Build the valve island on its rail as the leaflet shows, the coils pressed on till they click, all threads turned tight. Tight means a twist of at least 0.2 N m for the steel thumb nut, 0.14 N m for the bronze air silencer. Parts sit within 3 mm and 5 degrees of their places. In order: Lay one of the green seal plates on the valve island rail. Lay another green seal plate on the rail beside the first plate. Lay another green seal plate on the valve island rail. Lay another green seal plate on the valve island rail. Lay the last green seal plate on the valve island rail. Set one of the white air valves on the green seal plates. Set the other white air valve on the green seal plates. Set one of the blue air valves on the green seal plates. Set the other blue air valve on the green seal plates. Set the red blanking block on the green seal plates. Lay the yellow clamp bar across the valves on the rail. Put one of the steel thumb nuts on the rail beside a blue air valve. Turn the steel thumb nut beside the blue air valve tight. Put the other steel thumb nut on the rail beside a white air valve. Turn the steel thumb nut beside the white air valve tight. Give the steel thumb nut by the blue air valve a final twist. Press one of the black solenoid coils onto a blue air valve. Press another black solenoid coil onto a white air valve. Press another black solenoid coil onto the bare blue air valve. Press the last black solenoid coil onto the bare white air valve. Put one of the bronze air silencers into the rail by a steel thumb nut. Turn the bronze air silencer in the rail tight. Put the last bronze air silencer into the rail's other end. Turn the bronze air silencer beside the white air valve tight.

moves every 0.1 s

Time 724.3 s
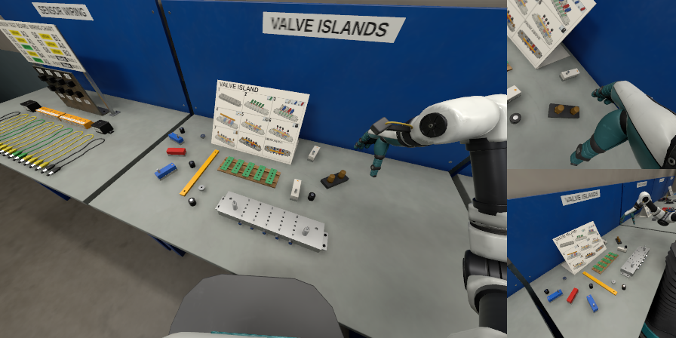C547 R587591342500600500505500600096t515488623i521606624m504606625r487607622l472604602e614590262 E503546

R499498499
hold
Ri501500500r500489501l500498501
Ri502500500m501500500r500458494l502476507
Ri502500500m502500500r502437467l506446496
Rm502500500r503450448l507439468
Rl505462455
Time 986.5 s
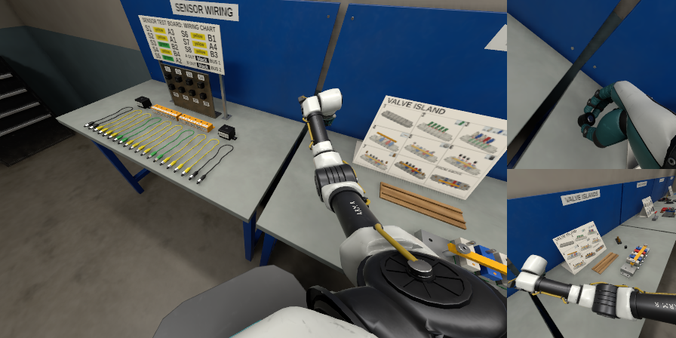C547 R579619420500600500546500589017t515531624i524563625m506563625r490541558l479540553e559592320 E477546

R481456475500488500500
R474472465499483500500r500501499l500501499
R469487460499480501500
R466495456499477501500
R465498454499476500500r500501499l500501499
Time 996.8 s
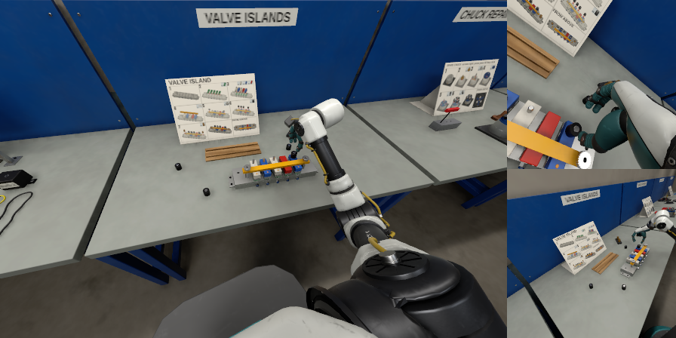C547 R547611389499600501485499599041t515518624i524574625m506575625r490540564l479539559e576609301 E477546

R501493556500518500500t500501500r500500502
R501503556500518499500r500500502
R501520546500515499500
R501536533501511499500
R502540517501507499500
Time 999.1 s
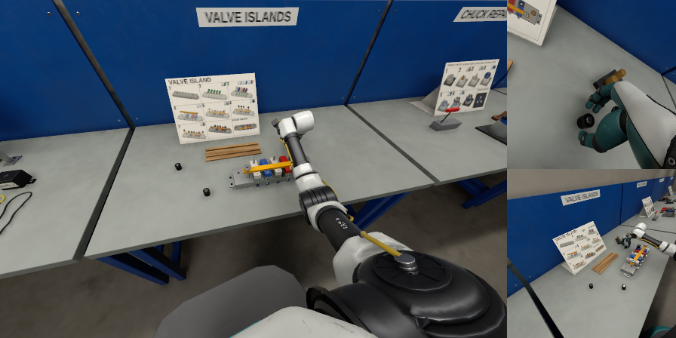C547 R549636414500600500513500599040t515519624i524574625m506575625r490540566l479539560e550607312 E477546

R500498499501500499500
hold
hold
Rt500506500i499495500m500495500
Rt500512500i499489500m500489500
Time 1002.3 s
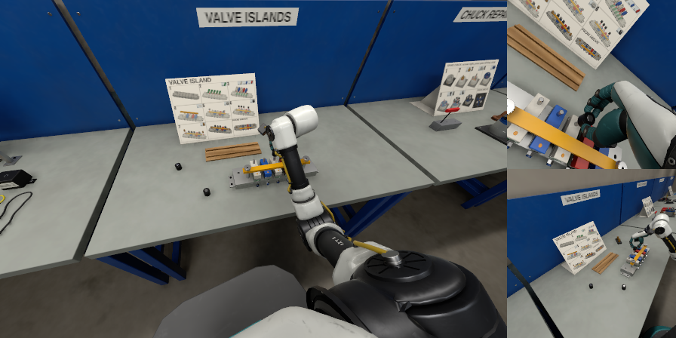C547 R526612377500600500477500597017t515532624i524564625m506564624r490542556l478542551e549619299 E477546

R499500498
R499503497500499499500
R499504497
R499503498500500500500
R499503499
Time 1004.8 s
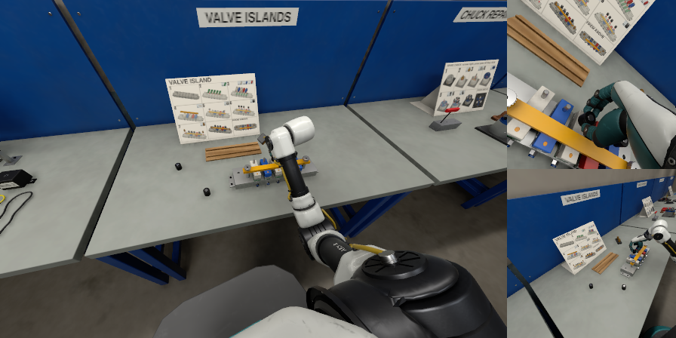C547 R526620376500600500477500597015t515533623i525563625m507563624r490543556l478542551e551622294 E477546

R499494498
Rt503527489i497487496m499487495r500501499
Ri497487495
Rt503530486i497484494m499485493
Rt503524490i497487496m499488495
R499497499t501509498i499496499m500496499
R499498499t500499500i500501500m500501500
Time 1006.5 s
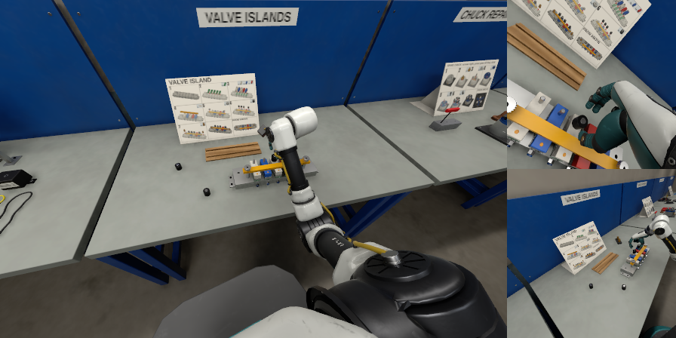C547 R526612376500600500477500597040t515519624i524574625m507575625r490540565l478540558e549619299 E477546

R499484498l501500501
hold
R499498499l500499501
Rl500499501
hold
B500507500
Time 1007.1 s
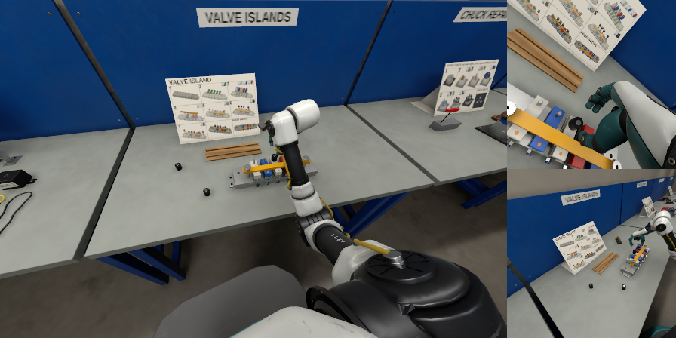C547 R526608376500600500477500597040t515519624i524574625m507575625r490540566l479539560e548617301 E477546

B499519499
B499532499
B498543499
B498552498
B498557498
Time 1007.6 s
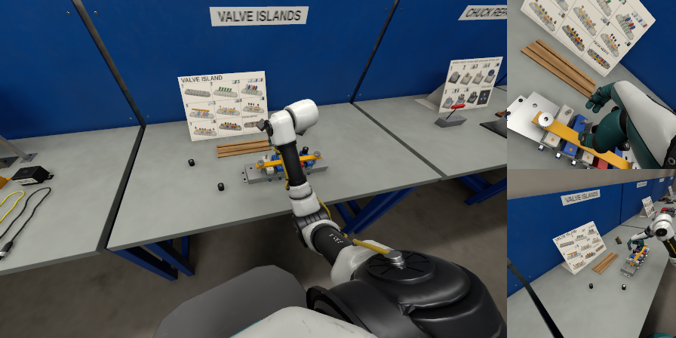C547 R525608376500600500477500597040t515519624i524574625m507575625r490540566l479539560e546617301 E477546

B498559498
B498558498
B498553498
B498547498
B498537498
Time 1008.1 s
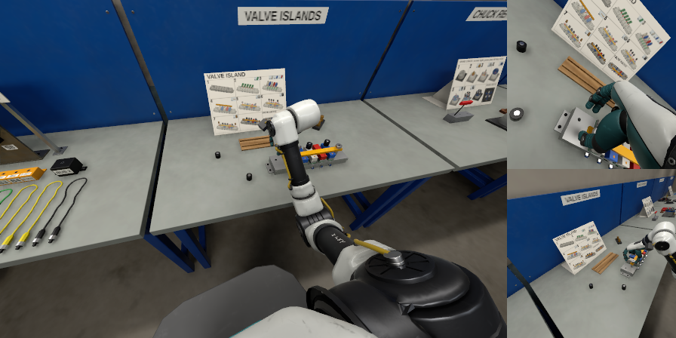C547 R527608377500600500477500597040t515519624i524574625m507575625r490540566l479539560e550617301 E477546

B499524499
B500511500
hold
hold
hold
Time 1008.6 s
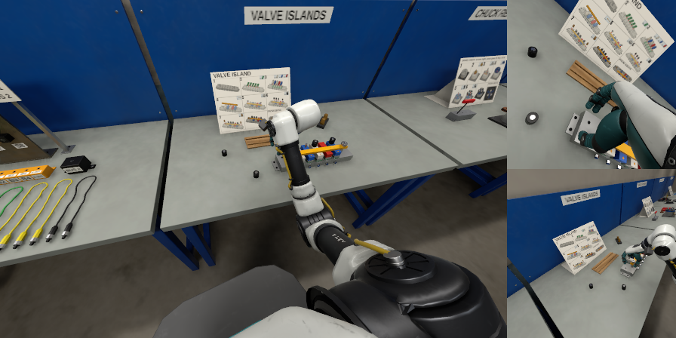C547 R526608377500600500477500597040t515519624i524574625m507575625r490540566l479539560e549617301 E477546

hold
hold
hold
hold
hold
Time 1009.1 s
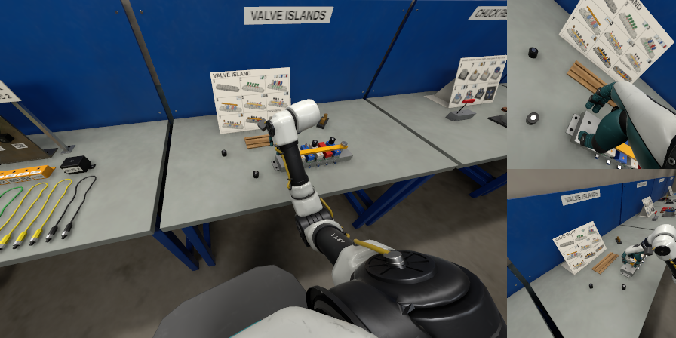C547 R526608376500600500477500597040t515519624i524574625m507575625r490540566l479539560e549617301 E477546

R487498493
R473499487
R459504481
R456512480500501500500
R466528484
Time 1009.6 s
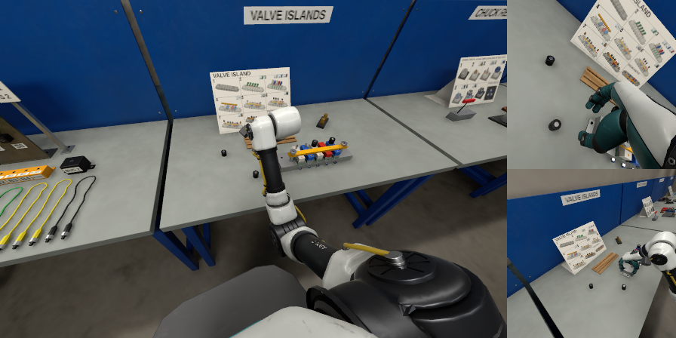C547 R511611370500600500477500597040t515519624i524574625m507575625r490540566l479539560e526620294 E477546

R481541490
R492541495
R498530498
R499515499
hold
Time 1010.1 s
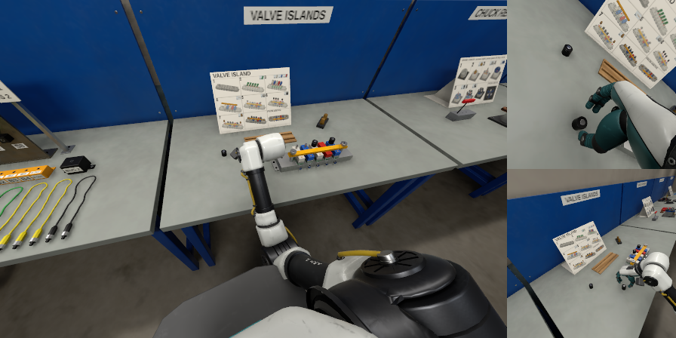C547 R506628368500600500478500597040t515519624i524574625m507575625r490540566l479539560e523626282 E477546

R499498498
hold
R500499499
R501506500
R502513501
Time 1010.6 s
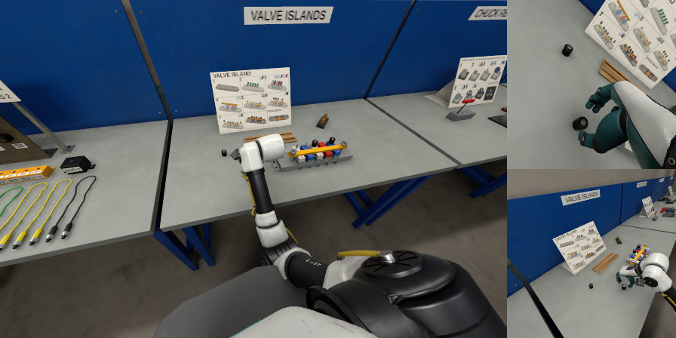C547 R507629368500600500478500597040t515519624i524574625m507575625r490540566l479539560e524627281 E477546

R502516501
R501513500
R500508499
hold
hold
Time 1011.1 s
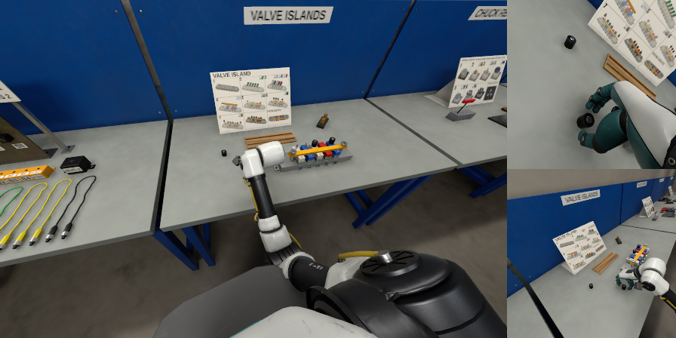C547 R507636368500600500478500597040t515519624i524574625m507575625r490540566l479539560e527628279 E477546

hold
Rt500511501i500488500m500489501
Rt500512500
Rt500512500i500489500m500488500
Rt500505500
Rt500503499i499497499m499498499
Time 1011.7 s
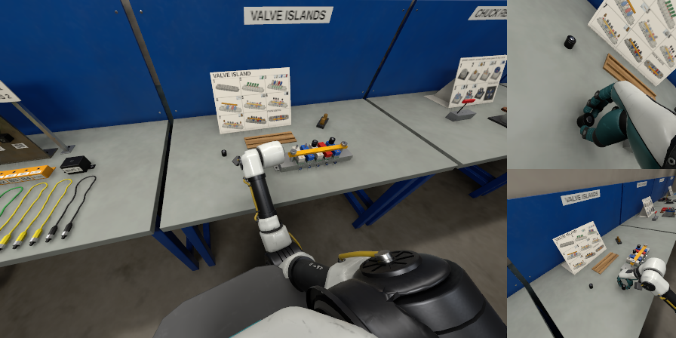C547 R507636368500600500478500597020t515529625i524563626m507563626r490540566l479539560e527628279 E477546

Rt501511496i499494497m499496497r500500498l500501498
R499497498t501512496r500500497l501500497
R499494499t501512496i499494498m500496498l501500497
R499486499t501512496i499493498r500500497l501501497
R500475499m500495498r500500497l501500497
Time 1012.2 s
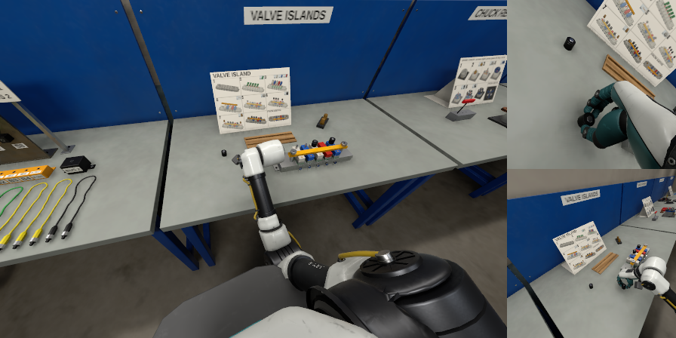C547 R507634368500600500478500597018t515530624i524563625m506563625r490540562l479539556e526628280 E477546

R501462499r500500497l500500498
R502451500r500500497l500500498
R511448505l500500498
R525453513t502514496i498492498m500494498r500501498l500501498
R539467521500499500500t502516496i498491498m500493498l500501498
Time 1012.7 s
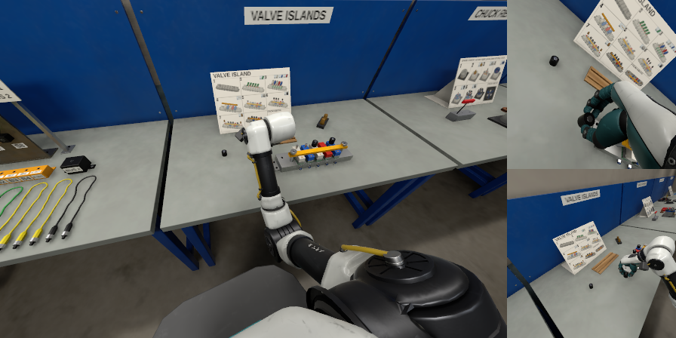C547 R513611371500600500478500597018t515530624i524563625m506563625r491540558l479540553e529620295 E477546

R548483526t501514496i498492498m500494498r499501498
R553493528500499500500t501512496m500495498l500501499
R552497527t501514496i498491497m500494498r499501499
R552498527t502517495i499490497m500493497r500502499
R553498528m500492497
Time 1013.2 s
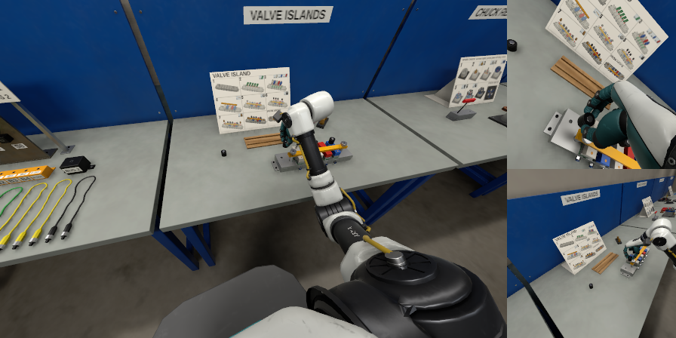C547 R540607386500600499476501597017t515530624i524563625m506563625r490542556l478541551e565609305 E477546

R551499527501499500500
R549501526i498490496
R539506520
R523513512
R509514505
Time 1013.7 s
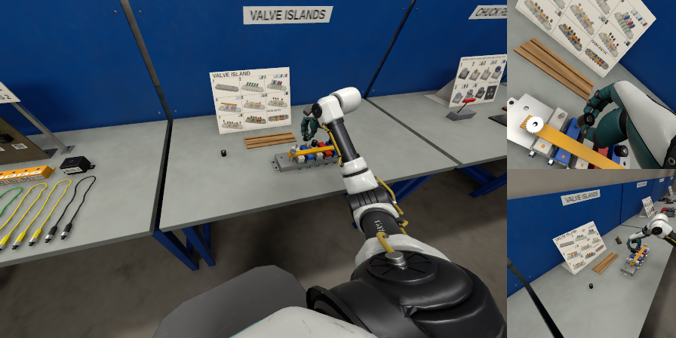C547 R562610398500600500475500597017t515530624i524562625m507562625r490543556l478541551e581599306 E477546

hold
Rt501512496i498493498m499496498
hold
hold
Rt502512497
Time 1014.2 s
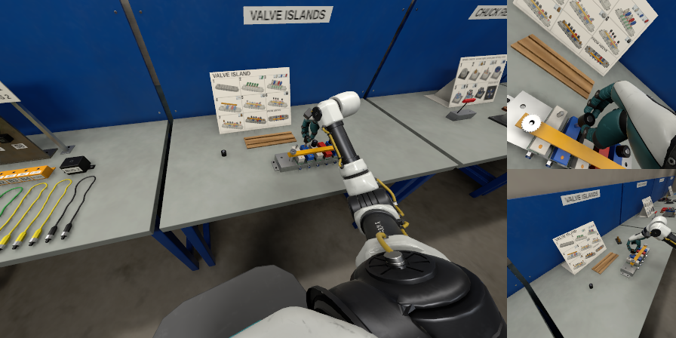C547 R563612399500600500475500597018t515530624i523563625m506563625r490543556l478541551e582600305 E477546

hold
hold
hold
R499499498
R499501497
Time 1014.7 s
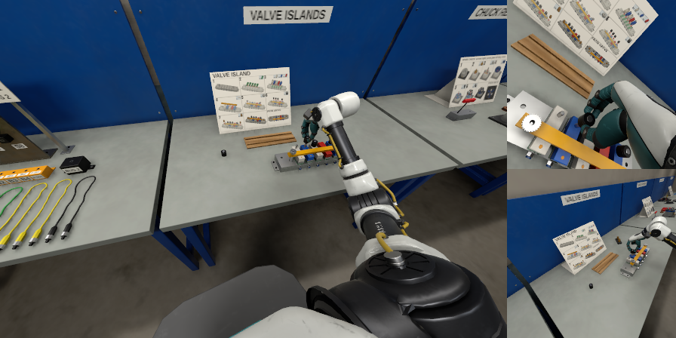C547 R562612399500600500475500597018t515530624i523563625m506562625r490543556l478541551e582600305 E477546

R499501497
R499500497
R499501498
R500502498t500512497
R500503498
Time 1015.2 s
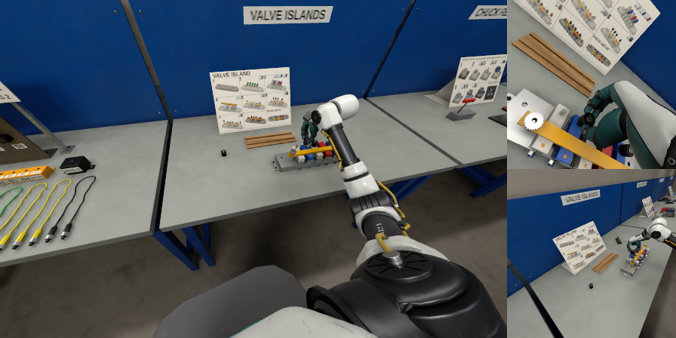C547 R563614398500600500475500597018t515530624i523563625m506562625r490543556l478541551e582600304 E477546

R499503498
R499501499
hold
hold
hold
R499504499t502519494i499489497m500493498
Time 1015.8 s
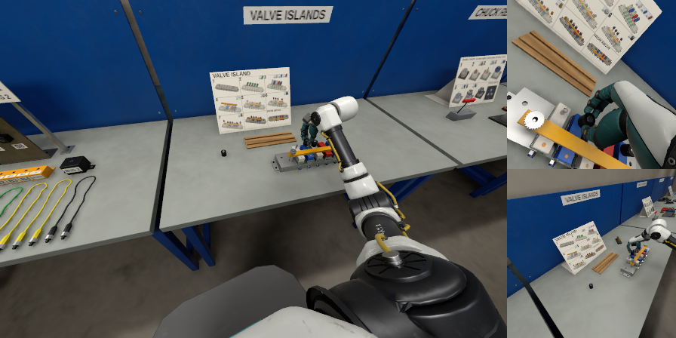C547 R562615398500600500475500597018t514530624i523563625m506563625r490543556l478541551e582601303 E477546

R499510499t503524491i498487495m500490496
R499512498t503525491i498486495m500489496
R500509498i498485495
R500509498
R499511498t505528489i497484494m500488495
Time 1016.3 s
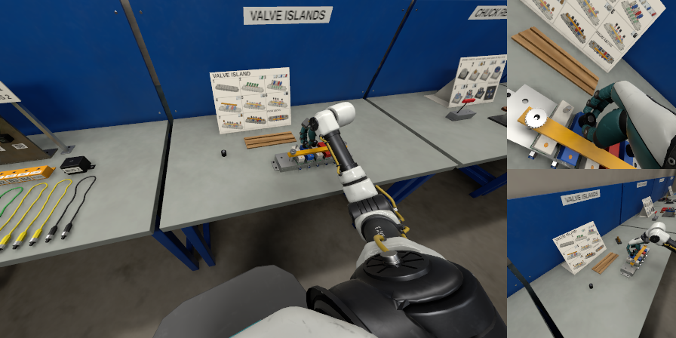C547 R562620399500600501475499597015t513531624i525561625m506562625r490543556l478541551e582603302 E477546

R499511498t506531486i496483493m500487494
Rt506535484i496481492m499485493
Ri497481493
hold
Ri497483494m500484493
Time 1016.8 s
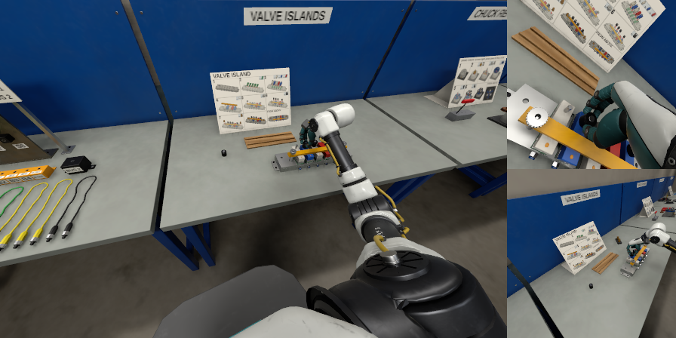C547 R563620399500600502475498597014t512532623i525560625m504561624r490543556l478541551e583603303 E477546

hold
hold
R500505499
R500501499
R499498499
R499495499
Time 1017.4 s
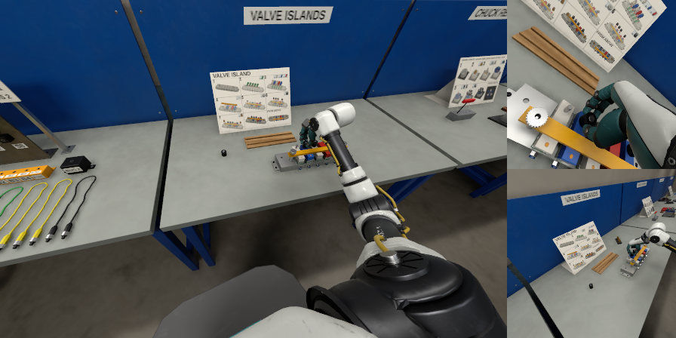C547 R563620398500600501475499597014t513532623i525560625m504561624r490543556l478541551e583603302 E477546

R499494499
hold
hold
R499497499t503518494i497491497m501491496
R499498499t500501500i500499500m500499500
Rt500498500i500502500m500502500
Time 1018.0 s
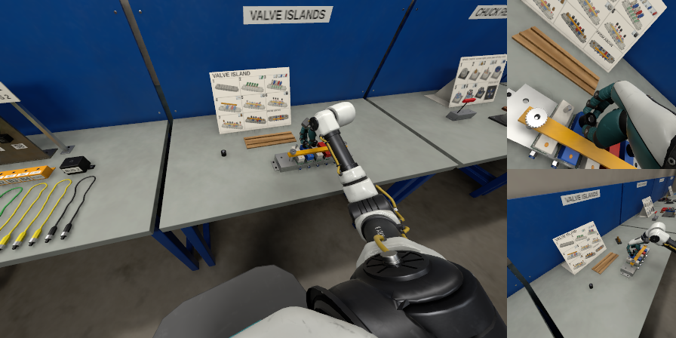C547 R562620398500600501475499597016t513530624i525561625m504562625r490543556l478541551e582603302 E477546

Rt500497500i501504500m499504500
Rt501491500i500510500m500510500r500499502l500499501
R500499498t502488500i499513500m501513500r500497503l500499504
Rt502491500i499509500m502508500r500498506l500499503
R499497498t502495500r500499504l501499506
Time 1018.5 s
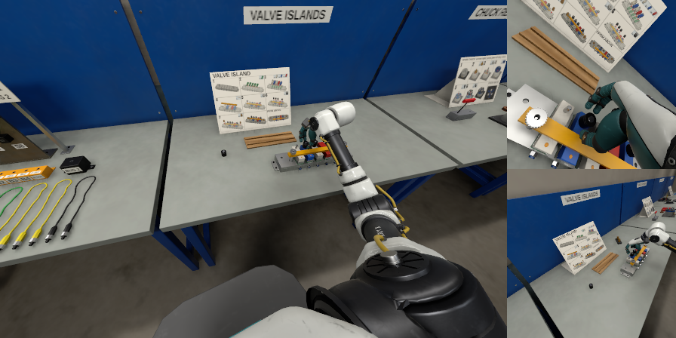C547 R562620398500600500475500597039t514520624i525574625m505575625r490540560l478540554e582603302 E477546

R499486499t501498501i499500500l501499504
R495475499t501500501r500500502l501499504
R478473499500498500500t500501500r500500502l500500502
R458479500500496500500t500501500r500500502
R445488500500494500500m501500500r500500502
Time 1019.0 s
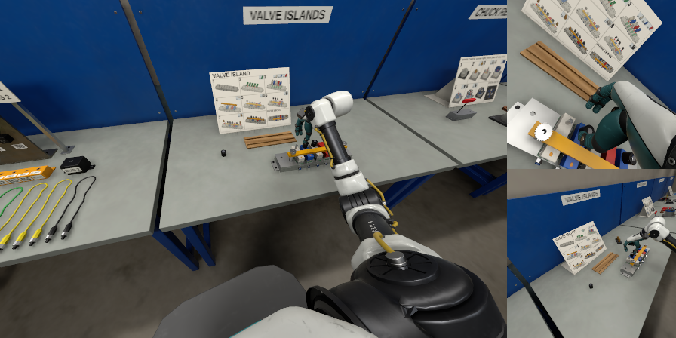C547 R553611399500600500473500596041t515519624i524574625m506575625r490540564l479539559e574603308 E477546

R439495500500494500500r500500502
R439498500500494499500
R440498500500494499500
R440498500500494500500
R440498500500494500500
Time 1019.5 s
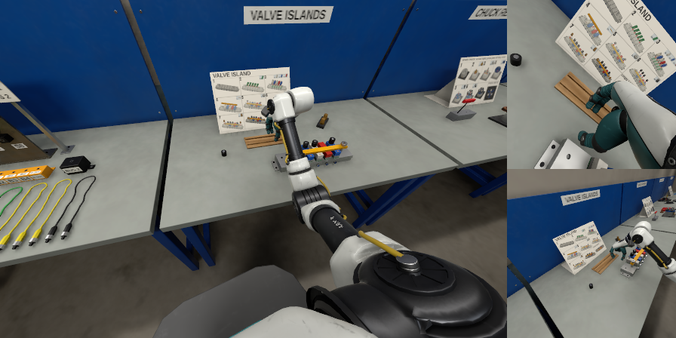C547 R522610399500600500462500592040t515519624i524574625m507575625r490540566l479539559e542606313 E477546

R440498500500494500500
R439498500500494500500
R440499500500494500500
R439499500501493500500
R441503500501494500500
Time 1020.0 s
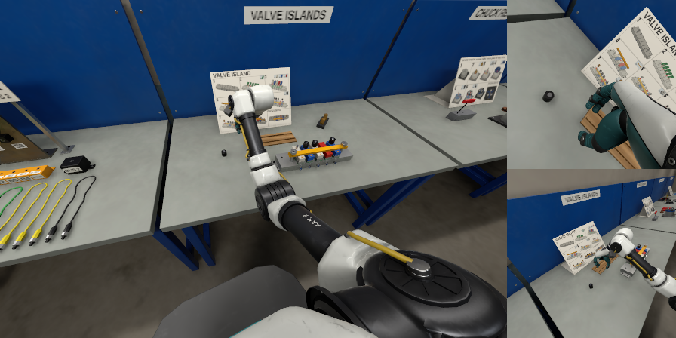C547 R490610400500600500451500587040t515519624i524574625m507575625r490540566l479539559e517600312 E477546

R444510500501494500500
R458525499500496500500
R472538499500497501500
R487537499
R496528499
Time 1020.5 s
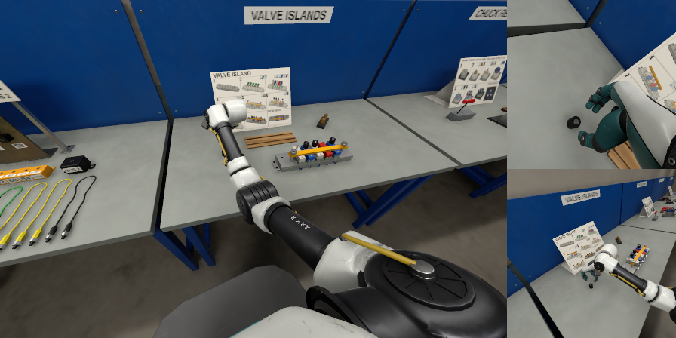C547 R470624400500600499445501584040t515519624i524574625m507575625r490540566l479539559e507598308 E477546

R500515498
R500504498
hold
hold
R497506501
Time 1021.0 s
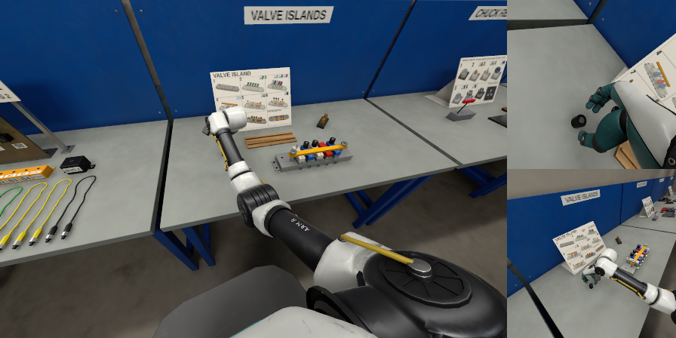C547 R470628400500600500445500584040t515519624i524574625m507575625r490540566l479539559e507600307 E477546

R496513502
R497516501
R499514499
R500509498501500499500
hold
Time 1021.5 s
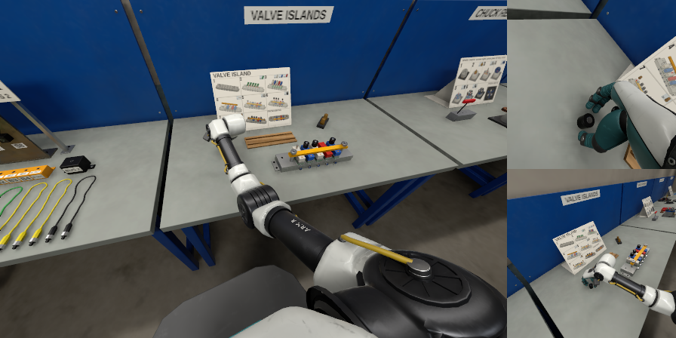C547 R469636401500600500445500584040t515519624i524574625m507575625r490540566l479539559e507600307 E477546

hold
Rt500506500i500494500m500494500
R499498499t500512500i500488500m500488500
Rt500512500i500488500m500488500
Rt500503500i500499500m500499500
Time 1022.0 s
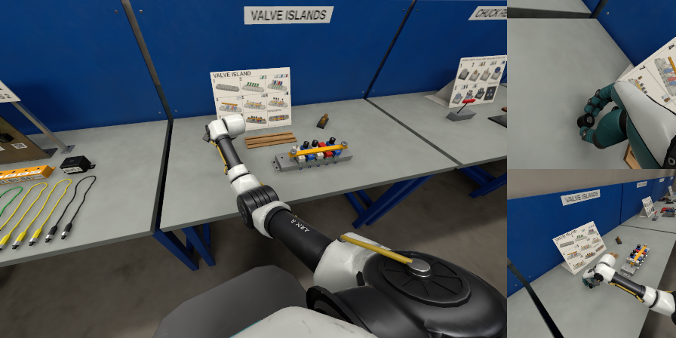C547 R469636401500600500445500584024t515527625i524566625m507567625r490540566l479539559e507600307 E477546

Rt501508498i499497499m499497499r500500499l500500499
Rt501516495i499493498m499493497r500500497l501500497
Rt502519494i499490497m499490496
R500495499t501517494r500500497
R500490499t501518494i498489497m500491497r500500497l500500498
